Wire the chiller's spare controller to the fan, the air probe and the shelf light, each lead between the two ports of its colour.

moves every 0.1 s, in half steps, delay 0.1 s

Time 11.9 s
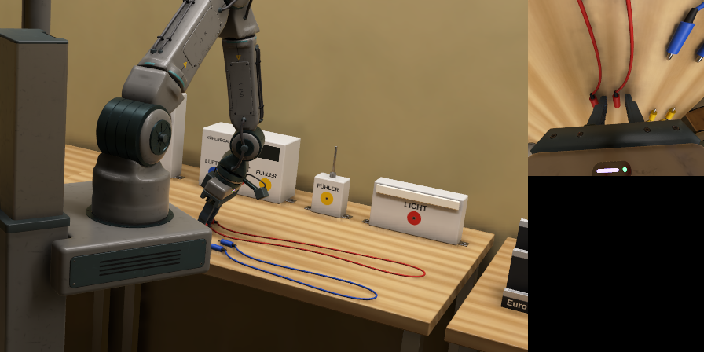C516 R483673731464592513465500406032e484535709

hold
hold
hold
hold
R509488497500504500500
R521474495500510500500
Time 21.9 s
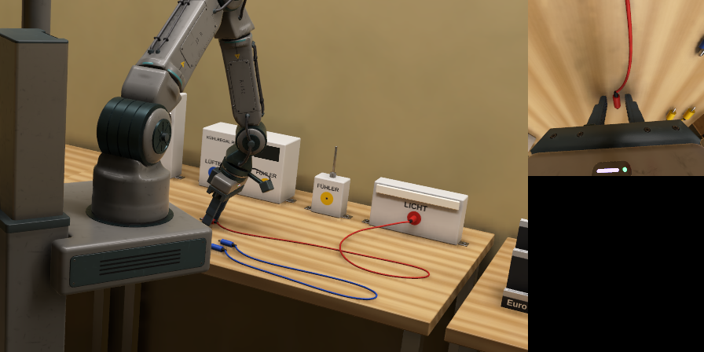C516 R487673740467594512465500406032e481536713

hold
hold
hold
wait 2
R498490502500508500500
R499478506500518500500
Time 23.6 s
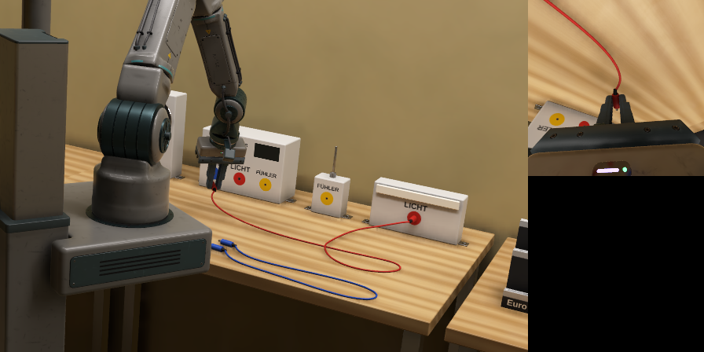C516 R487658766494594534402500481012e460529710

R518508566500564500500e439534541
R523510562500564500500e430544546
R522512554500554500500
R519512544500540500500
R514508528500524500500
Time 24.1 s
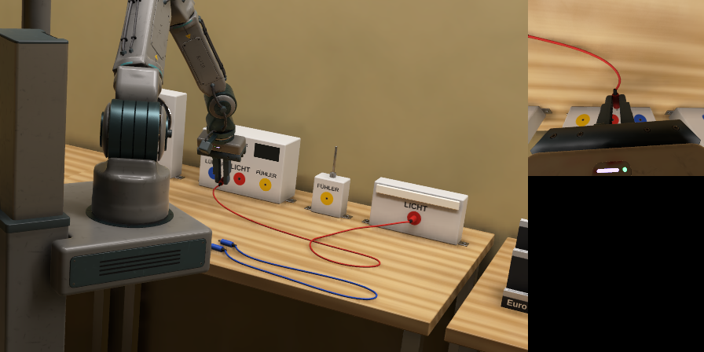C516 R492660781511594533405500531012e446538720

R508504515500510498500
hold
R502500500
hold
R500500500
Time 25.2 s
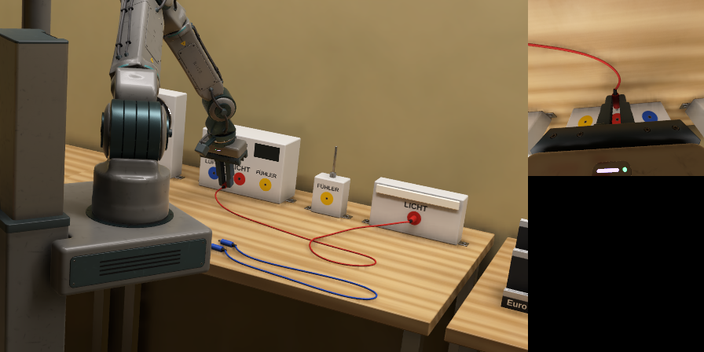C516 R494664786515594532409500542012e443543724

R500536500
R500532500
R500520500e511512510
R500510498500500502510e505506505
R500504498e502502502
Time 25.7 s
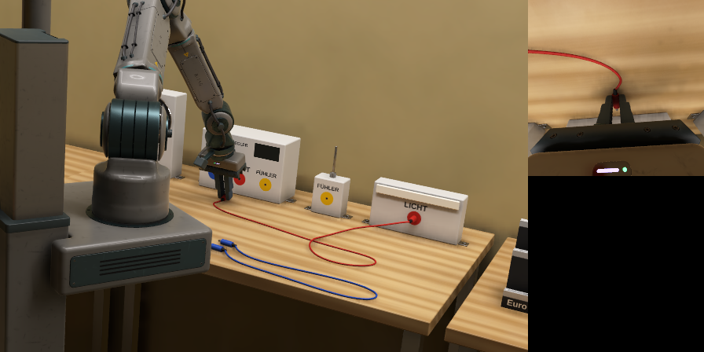C516 R494671786515594532409500542012e447547727

Re502502500
hold
R500500500
R500504500
R500508500
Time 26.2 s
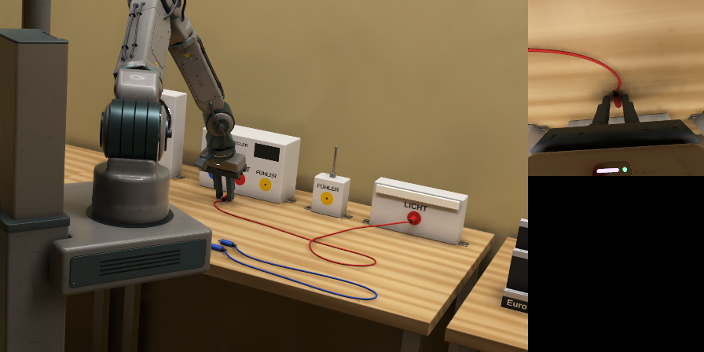C516 R494672786514594531409500542022e447548727

hold
hold
hold
hold
hold
R500500500500500500478
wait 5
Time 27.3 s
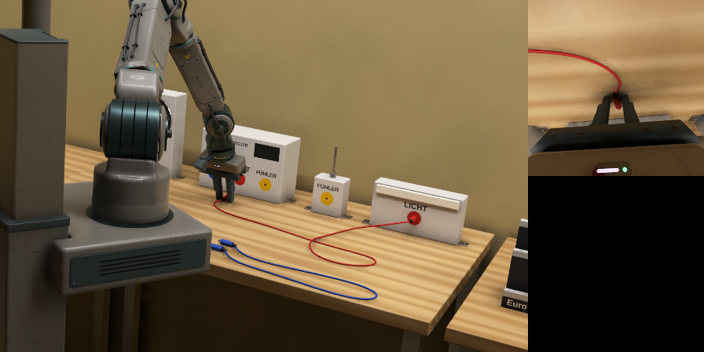C516 R494673786514594531409500542021e448548728

hold
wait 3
R500494500
R500486498
R498474498
R500466498
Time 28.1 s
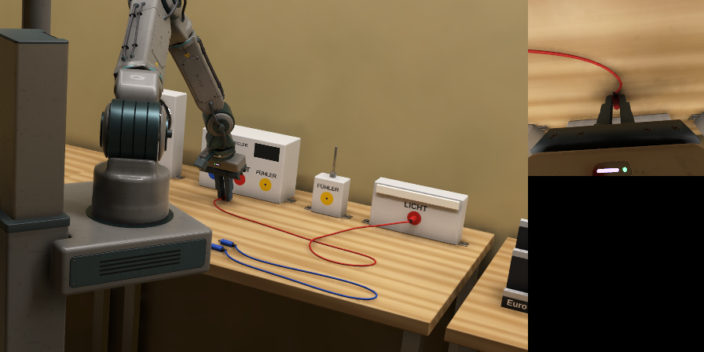C516 R494672785514594531409500542012e447547727

R500460498
R498462500e478482486
R500470500e481488489
R500480500e489492492
Re495496495
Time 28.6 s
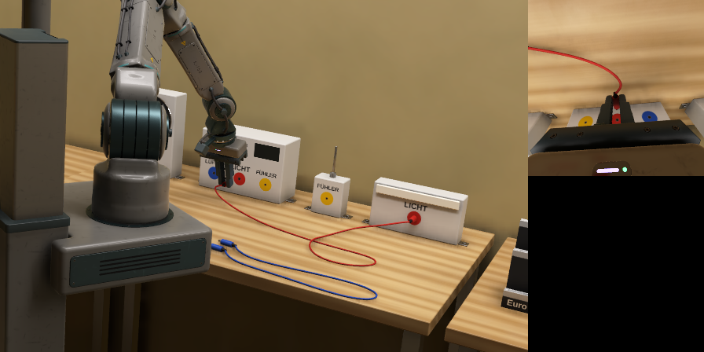C516 R493662785514594531409500542012e443543724

hold
hold
hold
hold
R503502505
R508504513
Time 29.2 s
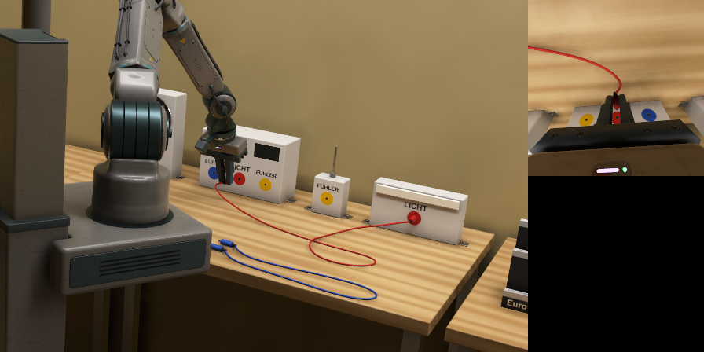C516 R493661785514594531409500542012e442543723

R513508522
R516510529
R517508531
R518504529
R514502525
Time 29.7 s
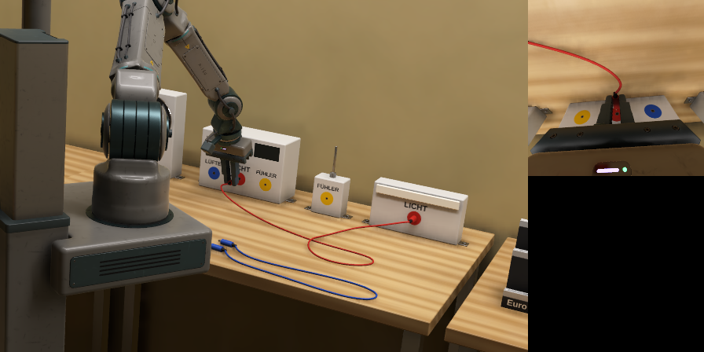C516 R497663792514594531409500542012e443548727

R509500520502500498500
R507500517
R509500518
R511500522
R510502526504500499500e500514510
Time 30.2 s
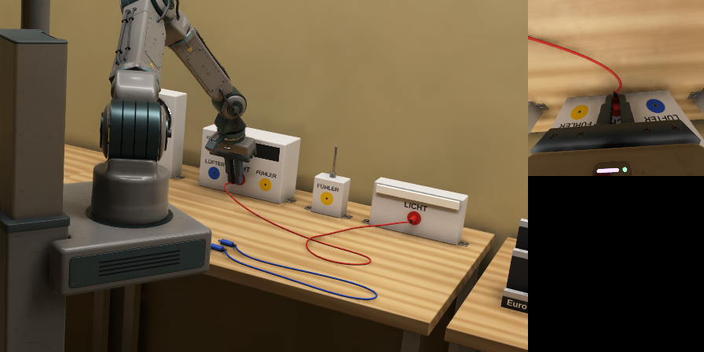C516 R499663796514594531409500542012e444551729

R512502526
R509502522
hold
hold
R508502515
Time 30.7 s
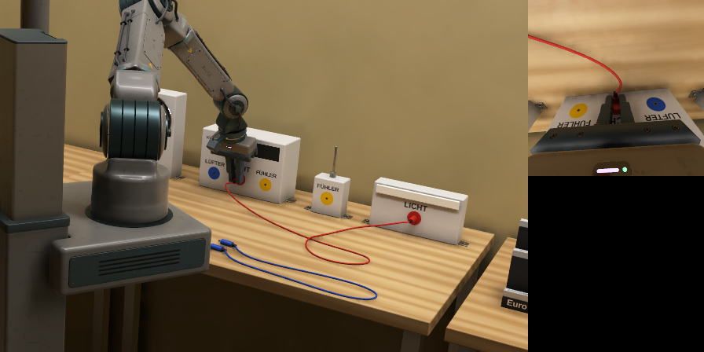C516 R499663797514594530409500542012e443553731

R505502509
R501500504504500499500
R500500498502500498500
R498500498
hold
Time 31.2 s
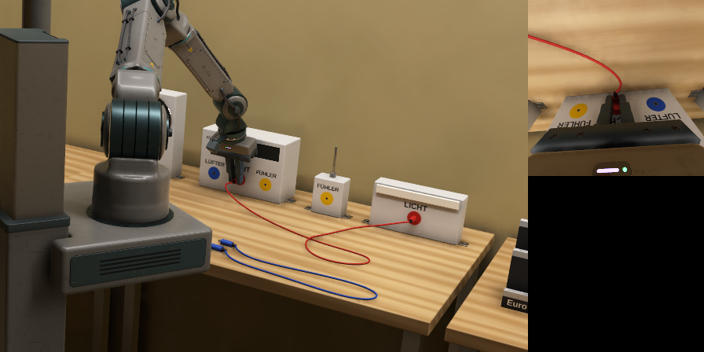C516 R499663797515594532409500542012e444552730

hold
R500500498500500500520
hold
hold
hold
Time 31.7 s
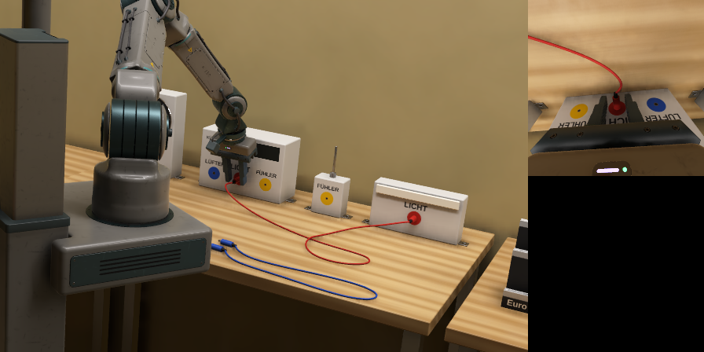C516 R499664796515594532409500542032e444551730

R499494496
R497486491
R493474479500508500500
R488462460500522500500
R483458439500538500500
R482464424500552498500e416478465
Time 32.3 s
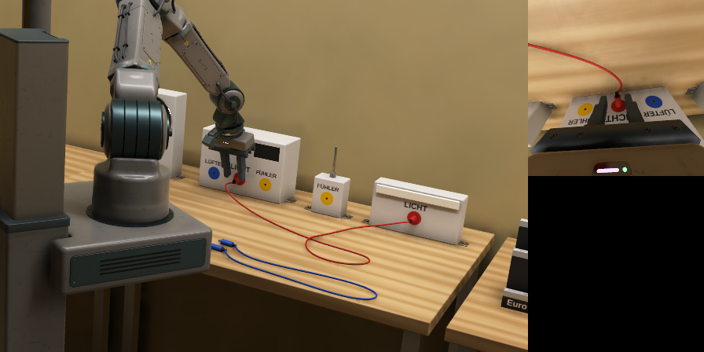C516 R497657790518594530414500552032e436544724

R481474414498560498500e402496466
R480484410498564498500e401508470
R482492408500566498500e405520473
R482498406500566498500e408530477
R480504406498566498500e412540480
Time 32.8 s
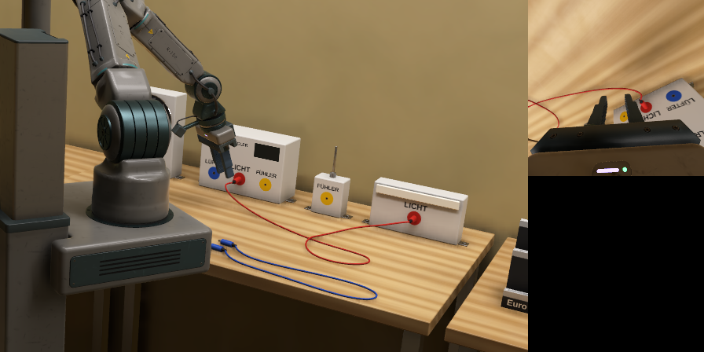C516 R492652769532593518451500587032e416545717

R480508406498566498500e420546481
R480516408498566498500e431552485
R481522412498564498500e443552491
R484530423498558498500e458552499
R487534439498548500500e469546505
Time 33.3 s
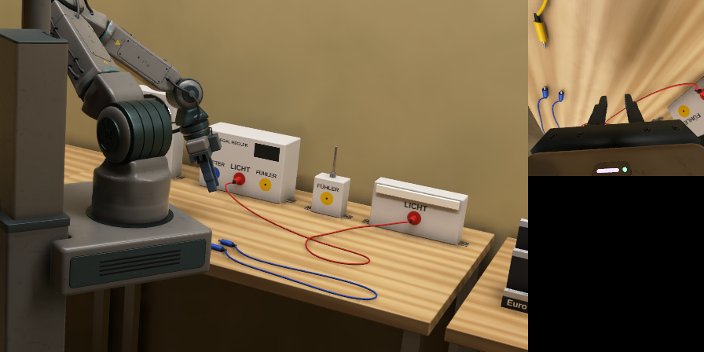C516 R487655744538593497509500600032e396556712

R490532460498532500500
R495522481500516500500
R499512492500506500500
R501506496
hold
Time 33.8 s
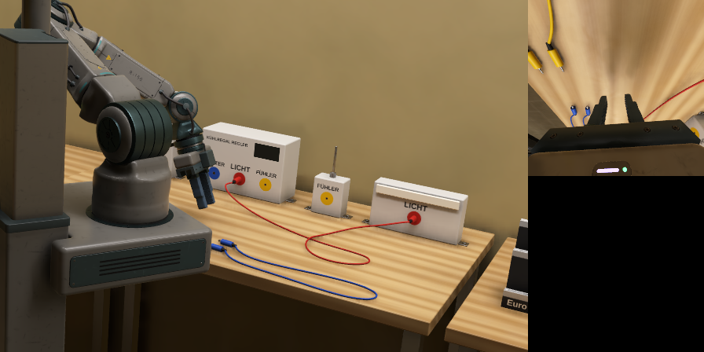C516 R485662734536592487535500594032e392564713

hold
hold
B496500500
B484500500
B468500500
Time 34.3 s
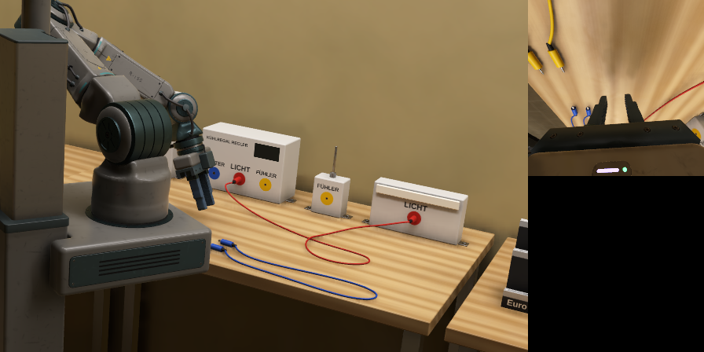C516 R484662734536592487535500594032e392564713

B455500501
B450500501
B452500501
B461500500
B476500500
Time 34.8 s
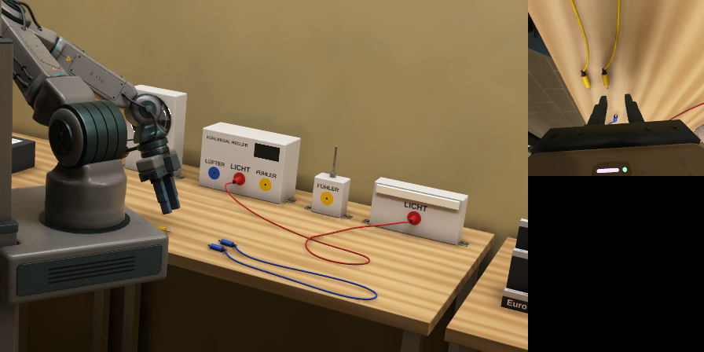C516 R464662720536592487535500594032e374564700

hold
hold
hold
hold
hold
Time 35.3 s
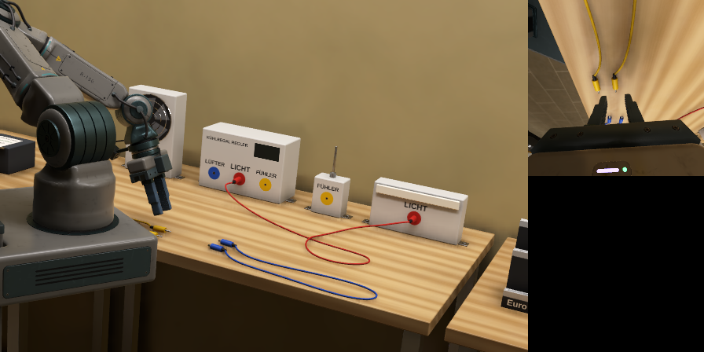C516 R461662718536592487535500594032e369564697

hold
R498508502
R496516501
R495528503
R493536503500502500500
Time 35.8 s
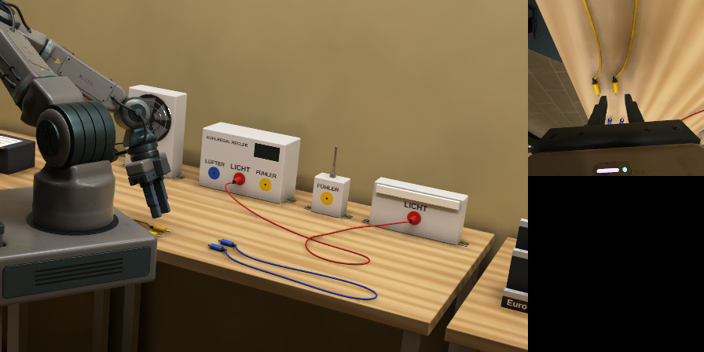C516 R460664718536592487535500594032e369565698

R494538501
R498532502
R500520500
R500510500
hold
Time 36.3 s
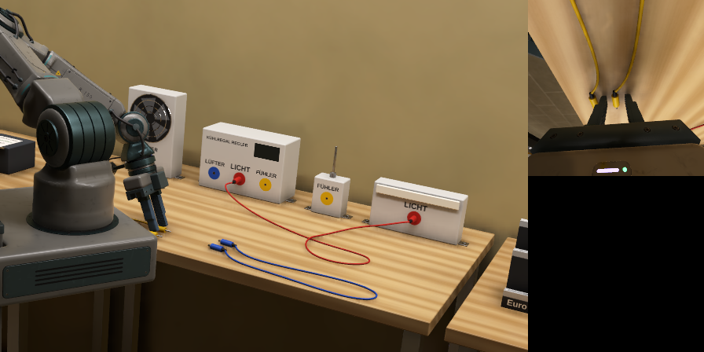C516 R459673719536592486536500593032e369569701

hold
R500500500500500500468
hold
hold
hold
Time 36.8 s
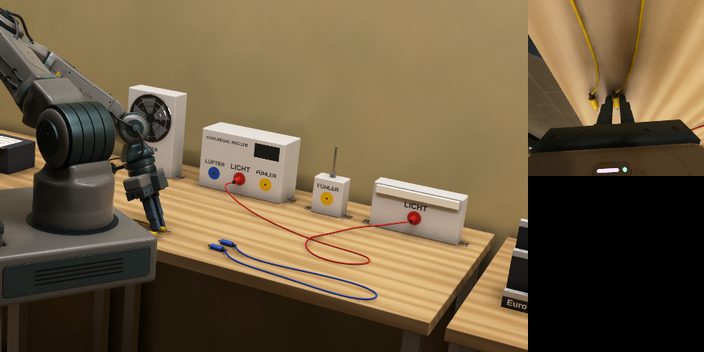C516 R459673719536592486535500593012e370570701

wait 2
R505484505500492500500
R514466512500482500500e507474493
R532448527500466500500e523454496
R552440545500452500500e550436504
R569446562502444502500e579426515
